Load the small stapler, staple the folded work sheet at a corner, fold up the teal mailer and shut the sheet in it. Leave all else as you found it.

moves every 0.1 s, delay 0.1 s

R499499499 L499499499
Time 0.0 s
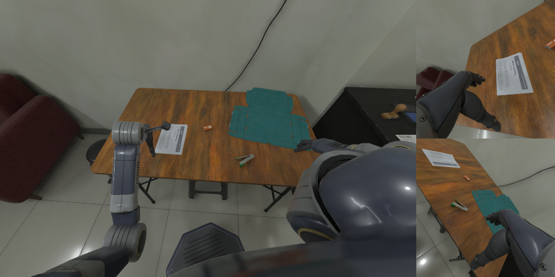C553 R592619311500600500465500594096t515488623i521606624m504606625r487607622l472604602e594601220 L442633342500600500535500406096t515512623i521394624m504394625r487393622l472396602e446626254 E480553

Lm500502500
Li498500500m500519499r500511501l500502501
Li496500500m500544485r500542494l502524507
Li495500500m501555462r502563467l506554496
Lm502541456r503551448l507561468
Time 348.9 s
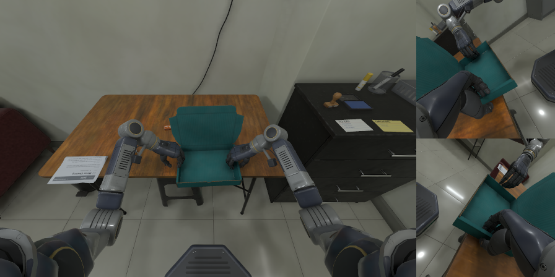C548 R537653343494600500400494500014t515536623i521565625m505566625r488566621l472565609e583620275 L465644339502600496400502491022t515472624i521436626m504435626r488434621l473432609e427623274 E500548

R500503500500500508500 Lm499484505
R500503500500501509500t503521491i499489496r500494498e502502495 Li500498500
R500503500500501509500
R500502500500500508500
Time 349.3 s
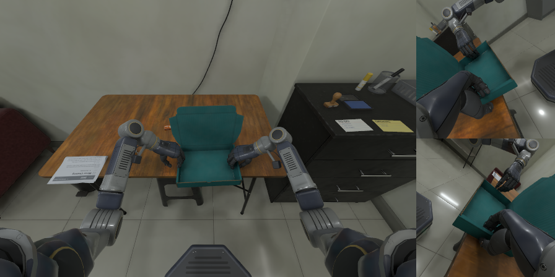C548 R537653343481598501402481500013t516537622i521565625m505566625r488566622l472565609e584621273 L465644339502600496400502491022t515472624i521435626m504435626r488434621l473432609e427623274 E500548

Rl501499500
R499502500t503520492
hold
Rt503519492i499488496 Lm498484504
R498502500
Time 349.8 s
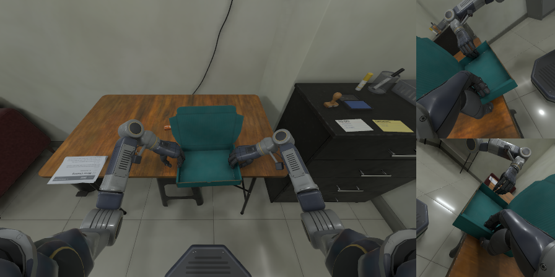C548 R537653343477597500403477500013t516538622i521565625m505566625r487566622l473566609e584621273 L465644339502600496400502491022t515472624i521435625m504435626r488434621l473432609e427623274 E500548

R497502500500501495500
R496502500500501489500
R495502500500500486500 Li500499500m499484505
R495502500500500486500i500489497
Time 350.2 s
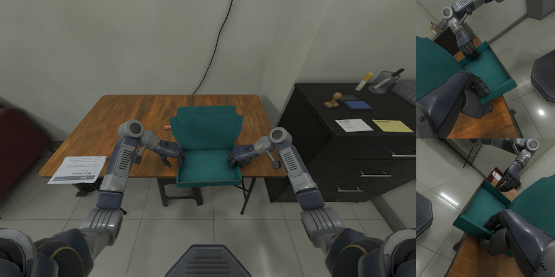C548 R537653343491600501400491500013t515537622i520564624m505566624r487565621l473565609e584620275 L465644339502600496400502491022t515472624i521434625m504434625r488434621l473432609e427623274 E500548

R496503500500501486500
R496503500499501485500t503522491i500491497r500496499
R496503500499500485500
R497504500500500485500 Lm499485505
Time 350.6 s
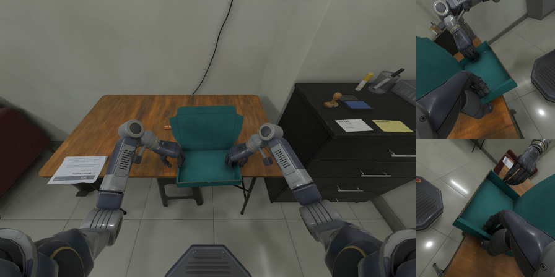C548 R536653343509600500400509500015t516534623i521562624m505565624r487563620l473564609e584618278 L465644339502600496400502491023t515472624i521434625m504434625r488434621l473432609e427623274 E500548

R497504500500501485500t503525489i500493498m500497499r500498500
R498504500499501486500 Li500500501
R500504500499501494500t503527488i500495499m499497500
R502503500499501502500
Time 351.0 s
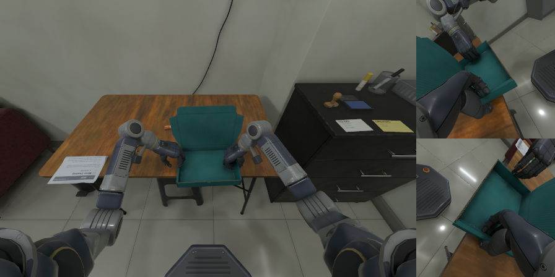C548 R536653343527596501404527500016t516532624i521561623m505565623r487563621l473564609e583616282 L465644339502600496400502491023t515472624i521434625m504434625r488434621l473432609e427623274 E500548

R503503500499500506500 Li500501500
R503503500500500506500
R502503500500501507500 Lm499486505
R502503500499501507500
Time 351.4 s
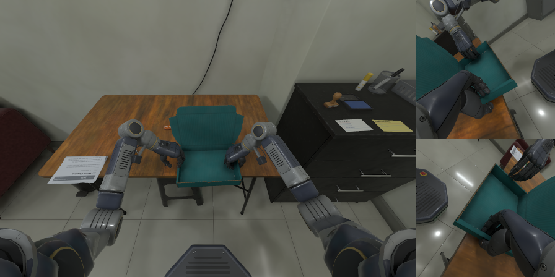C548 R536653343516599501401516501014t516534623i521562623m504565624r487564621l473564609e584618279 L465644339502600496400502491022t515472624i521435626m504434625r488434621l473432609e427622274 E500548

R502503500499500507500
R501502500500500508500t503524490m501496499r501496499
R501502500500500508500
R501503500500500508500t503525490i499490498m501493498
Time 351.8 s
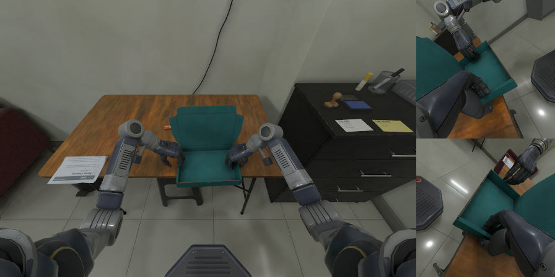C548 R537653343504600501400504500013t516536623i521563624m504565625r488564621l473564609e584619277 L465644339502600496400502491022t515472624i521435626m504435625r488434621l473432609e427623274 E500548

R501503500500500508500r500495498
R500502500500500508500i499489497
R500503500500500508500 Li500500499
R501503500500501508500 Lm499485504
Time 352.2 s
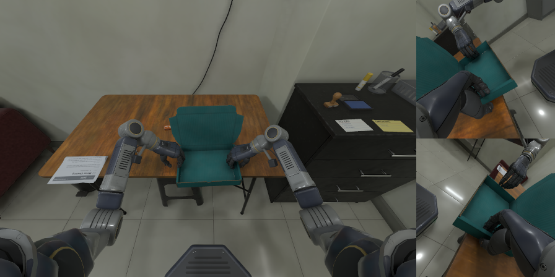C548 R537653343492600501400492500012t516536623i520563624m505564625r487564621l473564609e584620275 L465644339502600496400502491022t515472624i521435625m504435625r488434621l473432609e427623274 E500548

R501503500500501508500
R500503500500500508500
R500503500500500509500 Li500500501
R500503500500500508500 Lm499486505
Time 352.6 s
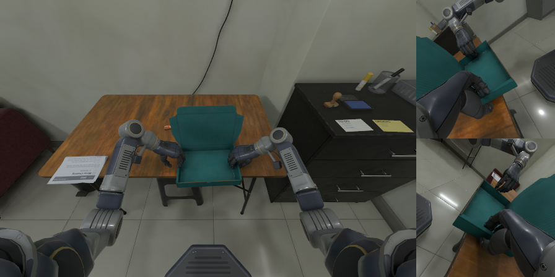C548 R537653343482598501402482500012t515537623i520563625m505565625r487565621l473565609e583621273 L465644339502600496400502491022t515472624i521435625m504434625r488434621l473432609e427623274 E500548

R500502500500501505500 Lm499486506
R499502500
Rt503521491i500488496m500493497r501494498 Li500499500
hold
R498502500500500500500
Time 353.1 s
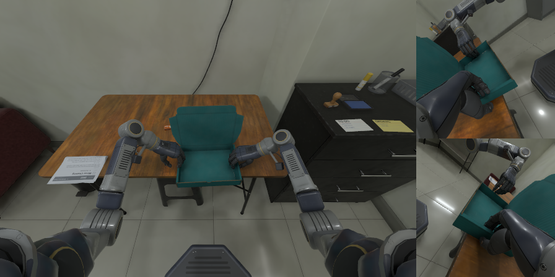C548 R537653343477597501403477500011t515538622i521563625m505565625r487565621l473566609e583622272 L465644339502600496400502491022t515472624i521435625m504434625r488434621l473432609e427623274 E500548

R497502500500500495500e504498502 Li500498501
R496502500500501489500
R495502500500501486500
R495502500500500486500
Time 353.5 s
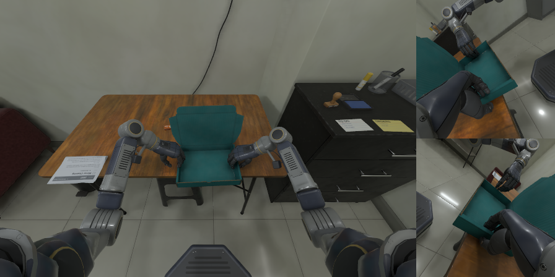C548 R537653343491600501400491500011t516537623i521563625m505564625r488564621l473565609e584620274 L465644339502600496400502491022t515472624i521435626m504434625r488434621l473432609e427622274 E500548

R495503500499500486500
R495503500499501486500 Lm499487505
R496503500500501485500
R496503500500500485500t502525489i500491497m500496499r500498499l499500500
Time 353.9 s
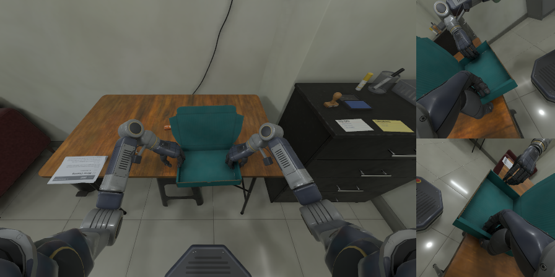C548 R536653343512599500401512501012t516535624i521561624m505563624r488562620l473564609e584618279 L465644339502600496400502491022t515472624i521435626m504434625r488434621l473432609e427622274 E500548

R497504500500500485500
R497504500499500486500t503527488i500493498r500499500 Li500498500
R499503500499500494500
R501503500500501502500 Lm499488505
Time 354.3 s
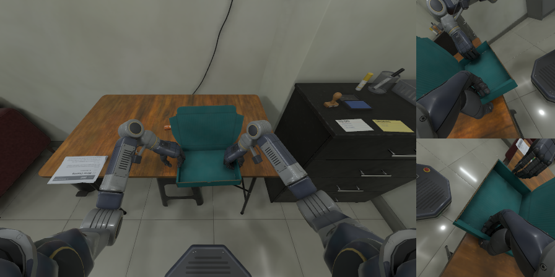C548 R536653343527596501404527500013t516534624i521560623m505563624r488562620l472564609e583615283 L466644339502600496400502491022t515472624i521434625m504434625r488434621l473432609e427622274 E500548

R502503500500501506500
R503503500499500507500 Li500501500
R502502500499500508500
R501502500500500508500
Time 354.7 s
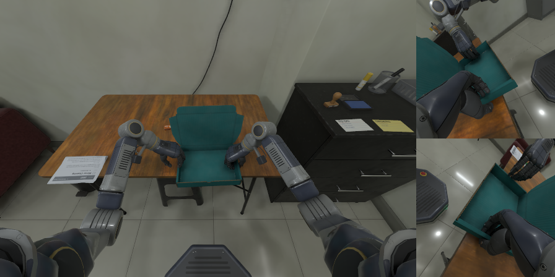C548 R536653343516599500401516500012t516535623i521561624m505563624r488562620l472564609e584617280 L465644339502600496400502491022t515472624i521434626m504435625r488434621l473432609e427623274 E500548

R501503499500500507500
R501502499500500507500
R501502500500500508500
R501503500499500508500
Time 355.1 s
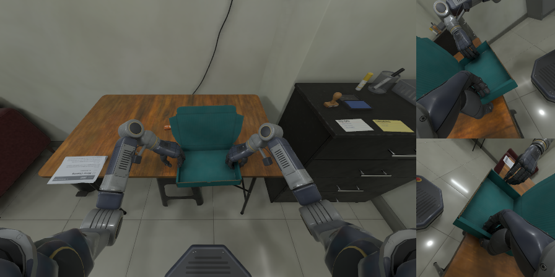C548 R537653343504600501400504500011t516537623i521562624m505563624r488563620l472564609e584619277 L465644339502600496400502491022t515472624i521434626m504435625r488434621l473432609e427623274 E500548

R500502500499500508500
R500502500500500508500
R500502499500500509500t502523490i499491497m500495498r500496499l500499500
R500502499500500509500i499490497
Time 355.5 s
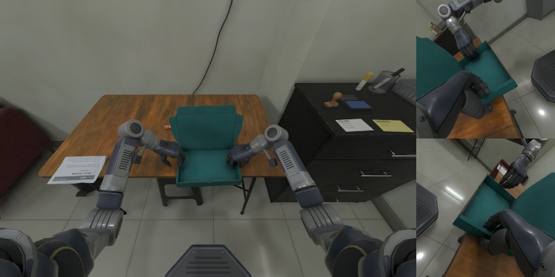C548 R537653343492600500400492500011t516537622i521562624m505564625r488564621l472564609e584620275 L465644339502600496400502491022t515472624i521434626m504435625r488434621l473432609e427623274 E500548

R500502500500500508500m500494498
R500502500500501508500
R500502500500501509500r501495498
R500502500500500508500
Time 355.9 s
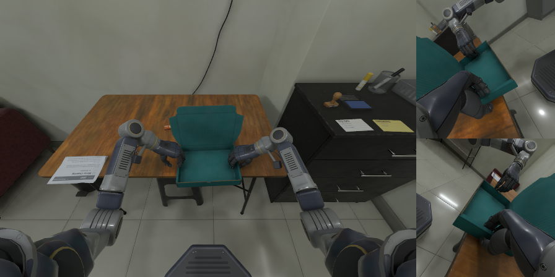C548 R537653343482598500402482501010t515538622i521562625m505564625r487564621l472565609e583621273 L465644339502600496400502491022t515472624i521434626m504435625r488434621l473432609e427623274 E500548

R499502500500500505500t503521491 Lm500486505
Rl501498500
hold
hold
R497502500500501495500t502520492e503498500
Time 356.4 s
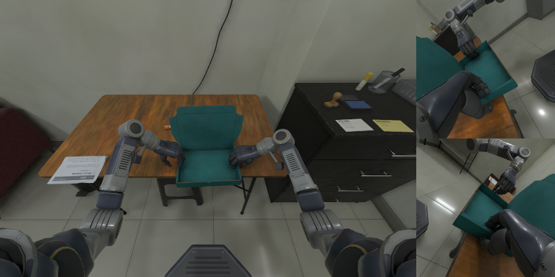C548 R537653343476597500403476500010t515538622i521562625m505564625r488564621l473565609e583621273 L465644339502600496400502491022t515472624i521434626m504435625r488434621l473432609e427623274 E500548

R496502500500501489500 Lm499486505
R495503500500500486500
R495503500500500485500
R495504500500500485500t503522491r500496499 Lm499486504
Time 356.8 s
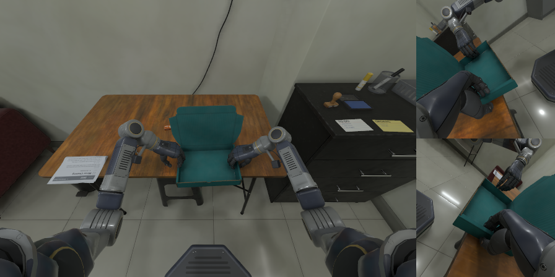C548 R537654343493600500400493500010t515537622i521562624m505563625r488563620l473564609e584619276 L465644340502600496400502491022t515472624i521434626m504434625r488434621l473432609e427623274 E500548

R495505500500500486500r500497499l499499500
R496505499500501486500
R496506499499501485500
R496506500499500485500 Lm499487505
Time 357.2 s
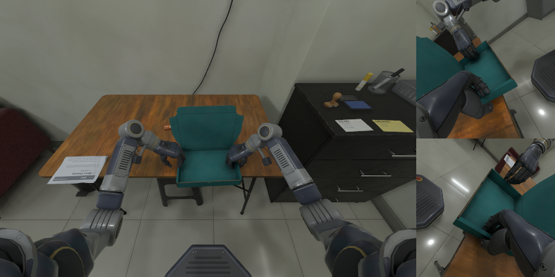C548 R536653343514599501401514501011t515535623i521560624m505562624r488562620l472563609e584617280 L465644340502600496400502491023t515472624i521434626m504434625r488434621l473432609e427623274 E500548

R497507500500500486500t503526489i500493498m500497499r500499500
R498506500500500490500
Li500501499
Lm499488506
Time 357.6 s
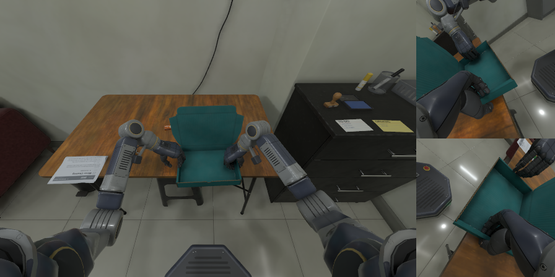C548 R536654343530595501405530501012t516534624i521559623m505562624r488561620l472563609e583615283 L466644340502600496400502491023t515472624i521434626m504434625r488434621l473432609e427623274 E500548

hold
R501506500499500500500t503528488i500495499
R501505500499500502500 Li500501500
R502505499499500505500
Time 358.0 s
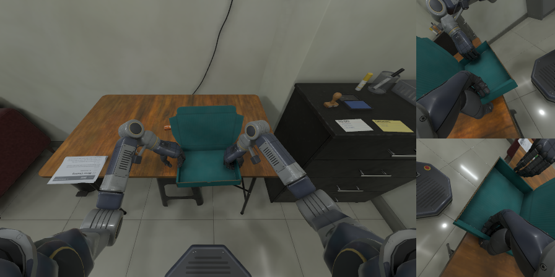C548 R536654343529596501404529500011t516534624i521559623m505562624r488561620l472563609e583615283 L466644340502600496400502491022t515472624i521435625m504434625r488434621l473432609e427623274 E500548

R502505499500500506500 Li500500501
R501505500500500507500
R501505500499500507500
R501505499499500507500 Li500499500
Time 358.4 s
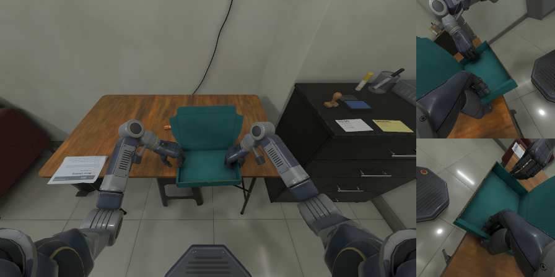C548 R536654343519598501402519501010t516536624i521560623m505562624r488562620l472563609e584617280 L465644340502600496400502491022t515472624i521435625m504435625r488434621l473432609e427623274 E500548

R501505499500500507500
R501506499500500507500
R500506500499500507500t503524489i499492498m500496499r500498500
R500505500499500507500
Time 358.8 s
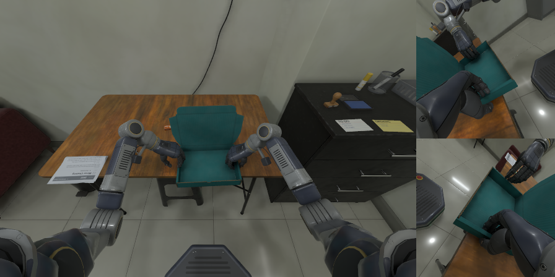C548 R537654343508600501400508501010t516537623i521561624m505563624r488563620l472563609e584619278 L465644340502600496400502491022t515472624i521435625m504435625r488434621l473432609e427623274 E500548

R500505499500500507500
R500505499500500507500
R500505500500500507500
R500505500500500508500
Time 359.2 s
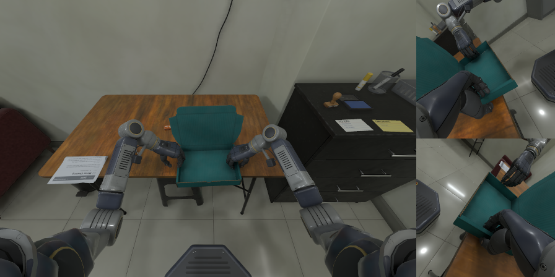C548 R537654343497600501400497500009t515538623i521562624m505563625r487563621l472563609e584620275 L465644340502600496400502491022t515472624i521435625m504435625r488434621l473432609e427623274 E500548

R500505500499500508500m500494498r500495499l501499500
R500505500499500507500
R500505499500500507500t502521491i500490497l501497499e502502495
R500505499500501508500
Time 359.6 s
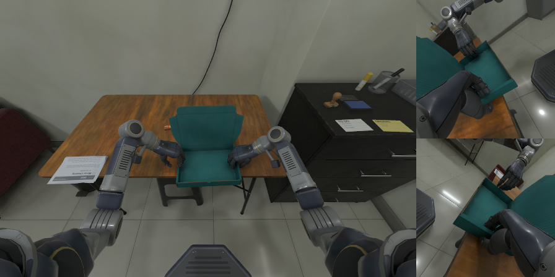C548 R537654343488599500401488500009t516539622i521562625m504564625r487564622l473564609e584620274 L465644340502600496400502491022t515472624i521435625m504435625r488434621l473432609e427623274 E500548

R500505500500501508500
R500505500500500507500
Rr501493498l500497499
R499504500500501502500
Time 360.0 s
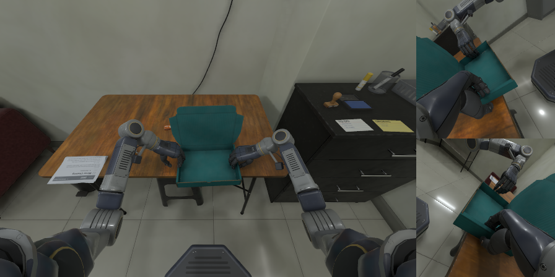C548 R538654343477597500403477499008t515540622i521562625m504563625r487564622l473565609e584621273 L465644339502600496400502491022t515472624i521435625m504435625r488434621l473432609e427623274 E500548

Rt502519492i499490496
hold
R498504500500501500500
R497504500500501495500 Lm499486505
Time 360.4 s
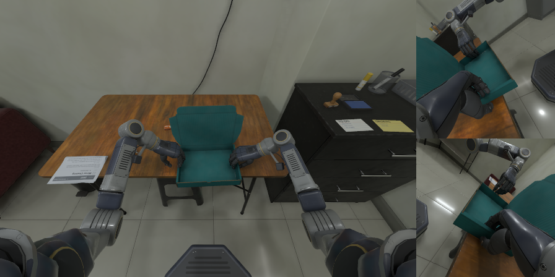C548 R538654343476597500403476500008t515540622i521562624m504563625r487564622l472565609e584621273 L465644339502600496400502491022t515472624i521435625m504435625r488434621l473432609e427623274 E500548

R497503500500501489500
R496503500500501487500t502518493l501497500
R497504500499501487500
R497504500499501486500
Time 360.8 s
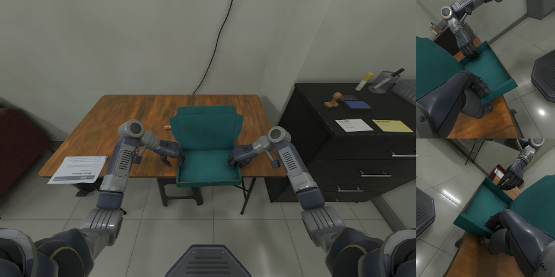C548 R537654343492600501400492500008t515539622i521561624m504563625r487563622l473563609e585620274 L465644340502600496400502491022t515472624i521435625m504434625r488434621l473432609e427623274 E500548

R497504500500500486500l500498500
R498504499500500486500t503521491m500495497r500494498l499499500
R498504500499501487500t503523491i500490498m500494498
R500504500499501494500l500499500
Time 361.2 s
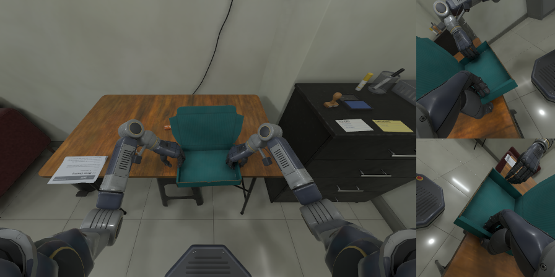C548 R537654343514599500401514500009t515537623i521560624m504562624r487561621l473562609e585617279 L466644339502600496400502491022t515472624i521434625m504434625r488434621l473432609e427623274 E500548

R502504500500500502500t503524490i500491498r501496499 Lm500487504
R504504500500500506500
R504504500499501506500
R504504500499501506500t503525489i499489496m500493497 Li500501500m499488505
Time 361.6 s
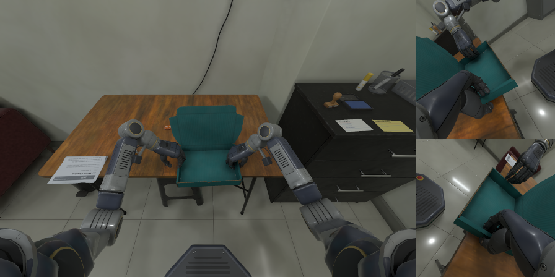C548 R537653343508600500400508500008t516538623i521560624m504562625r488562621l473561609e585618278 L466644339502600496400502491023t515472624i521434626m504434625r488434621l473432609e427623274 E500548

R504504499500501506500 L500509499
R504504499500501506500
R504504500500500506500
R504504500500500506500
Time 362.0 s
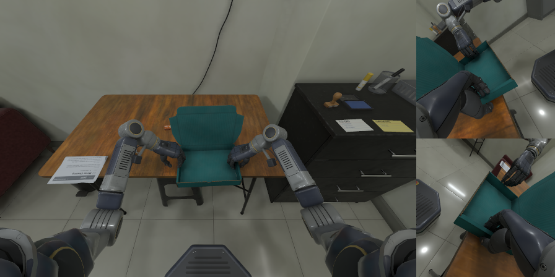C548 R538654343498600501400498500006t515540623i521560624m504562624r488562621l473562609e585619275 L466644339502600496400502491022t515472624i521434626m504434625r488434621l473432609e427623274 E500548

R504503500499501506500
R503503500499501506500t502520491m500493498r500494498l501497499 Li500501499
R503503500500501506500
R504503500500501506500 Lm499489506
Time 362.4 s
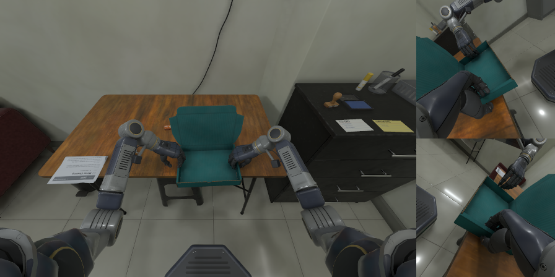C548 R538654343491600500400491500004t515542622i521560624m504561625r487562621l473563609e585620274 L466644339502600496400502491023t515472624i521434625m504434625r488434621l473432609e427623274 E500548

R504503500500501507500 Li500502500
R505502500500501507500
R505502500500501506500 Li500500501
hold
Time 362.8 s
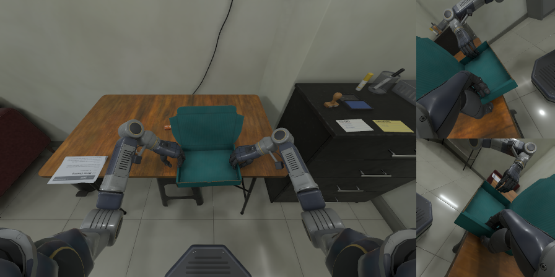C548 R539654343480598500402480499004t515542622i520561625m504562625r487563622l473565609e584621273 L466644339502600496400502491021t515472624i521436625m504435625r488434621l473432609e427623274 E500548

R504502500500502502500t503518493i500488496 Li500499500
R504502500500502501500
Lm499488505
R503502501
R502502501500502497500
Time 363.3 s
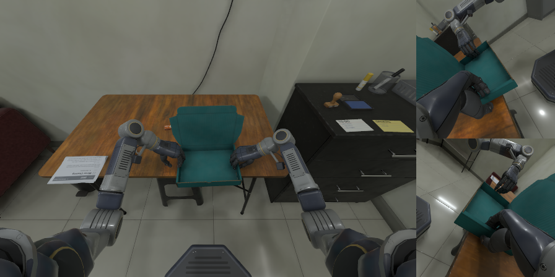C548 R539654343479598500402479499004t515543622i521561625m504562625r487563622l473565609e585621273 L466644339502600496400502491022t515472624i521435625m504435625r488434621l473432609e427623274 E500548

R502502500500502495500
R501503500500502494500e504498500 Lm499487505
R501503501500501493500
R501503500500501493500
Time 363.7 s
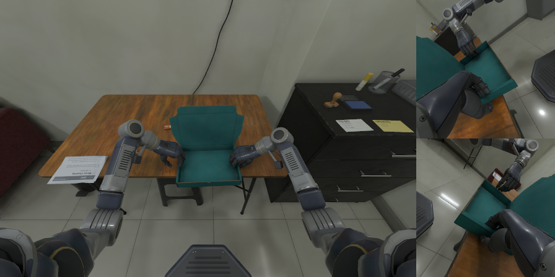C548 R539654343487599500401487499004t515542622i521561625m504562625r487563622l473564609e586620274 L466644339502600496400502491022t515472624i521435625m504435625r488434621l473432609e427623274 E500548

R500504500500502493500
R500504500500502493500
R500504500500501494500
R501504500500501496500
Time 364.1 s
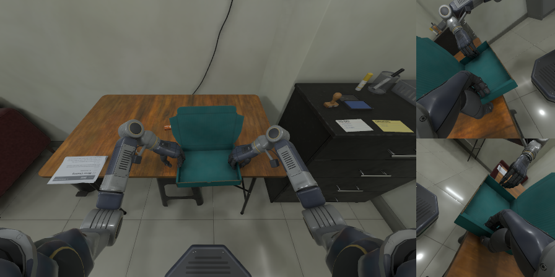C548 R538654343497600500400497500004t515542623i521560625m504561625r487562621l473563609e586619276 L466644339502600496400502491022t515472624i521435625m504435625r488434621l473432609e427623274 E500548

hold
hold
R501503500500501502500t501514494i499491497m501494498r501495498l500498500 Lm499487504
R500502500500501504500t500505498i500497499m500498499r500498499l500499500
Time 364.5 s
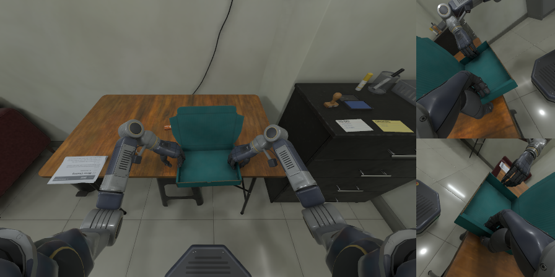C548 R538654343499600501400499500004t515541623i521560625m504561625r487562621l473562609e586619275 L466644339502600496400502491022t515472624i521435625m504435625r488434621l473432609e427623274 E500548

R500501500499501504500t500499500i500501500m500501500r500501500l500501500
R499500499500501504500t500499500i500503500m500503500r500503500l500502500
R498498499500501505500t500498500i500504500m500504500r500504500l500503500
R498496499500500504500t500497500i500504500m500504500r500504500l500504500
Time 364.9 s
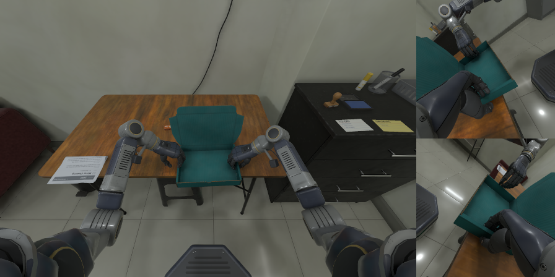C548 R537654342493600500400493501010t515538624i521562625m504563625r487564621l473564609e585620274 L466644339502600496400502491022t515472624i521435625m504435624r488434621l473432609e427623274 E500548

R498489499500500500500i500501500m500501500r500501500l500503500 Lm499487506
R498480499500500496500t501500499i500499500
R498476500500500494500
R500478500499500494500
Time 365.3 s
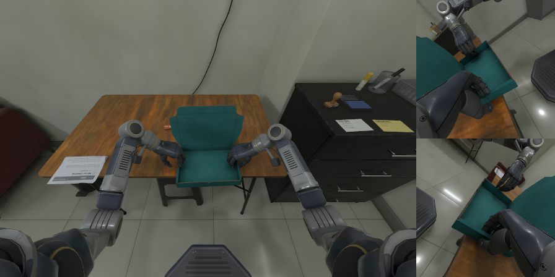C548 R537647342495600500400495501015t515535623i521563625m504565625r487566621l473567609e586618276 L466644339502600496400502491022t515472624i521435625m504434625r488434621l473432609e427623274 E500548

R507485501497499496500
R513494501495498498500t500496500i500501500
R510501501t500494501m500501500
R504505501i500502500
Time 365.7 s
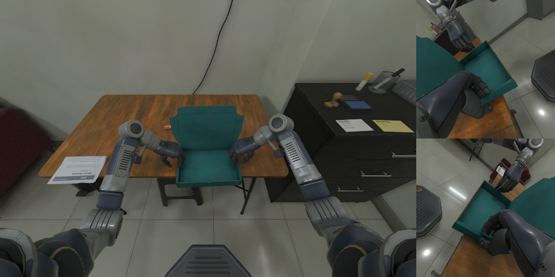C548 R541642342500600496400500499015t515534623i521563625m504565625r487565621l473567609e588615280 L466644339502600496400502491022t515472624i521435625m504434625r488434621l473432609e427623274 E500548

R500506500t500496501l499501500 Lm500487506
R499507500i500501501
R500507500
R500509500
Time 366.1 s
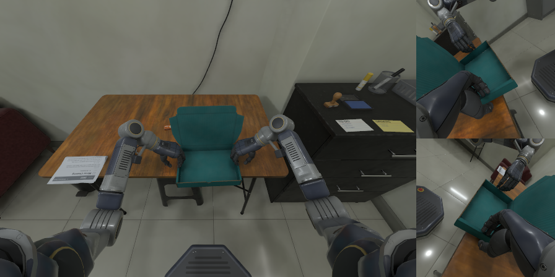C548 R541644342499600496400499499020t515529624i521564625m504565624r487565621l473568609e587615279 L466644339502600496400502491022t515472624i521435625m504434625r488434621l473432609e427623274 E500548

R501509500499500499500i500502501m500501501
R501509500i500503501
Rm500502502
Ri500504501
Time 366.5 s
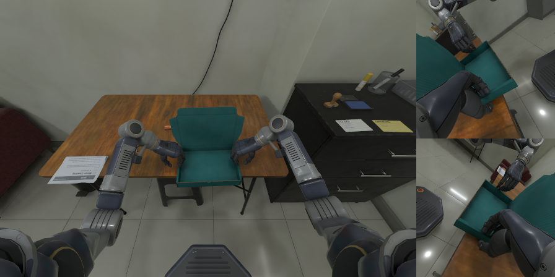C548 R541644343499600495400499499020t515529624i521563625m504564624r487565621l472568609e588615280 L466644340502600497400502491022t515472624i521435625m504434626r488434621l473432609e427623274 E500548

R501508500 L500509499m499487504
R501504500 L500505499
R501499500i500505502m500503503 L500500499m499488504
R501494500 L501496499
R501489499i500499500 L502491499
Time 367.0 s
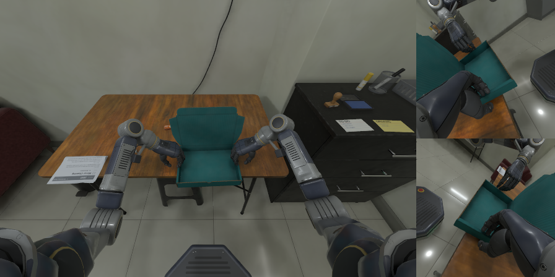C548 R541643342500600495400500499023t515529624i521568626m504566627r487565621l472568609e588615279 L465642339501600495400501491026t515472624i521435625m503427629r488434621l473432609e427622274 E500548

R500481498m500500499 L501482498m500500499
R500476498 L500475498m501510496
R500483498m500499498 L500483499m501511496
hold
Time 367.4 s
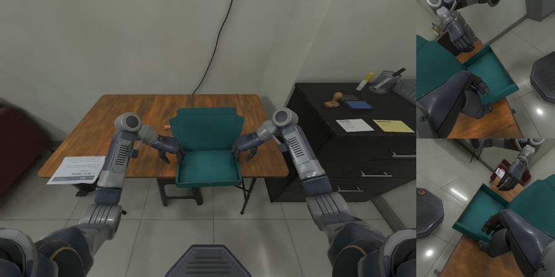C548 R541635342500600495400500499022t515529624i521566626m504566626r487565621l472568609e589613281 L466635338501600495400500491024t515472624i521435625m504432626r488434621l473432609e426620277 E500548

hold
hold
hold
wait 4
R501487500502499500500t500491500i500508499m500509500r500509500l500508500e505493505 L499486500502502501500t500509500i500491500m500492500r500491500l500491500
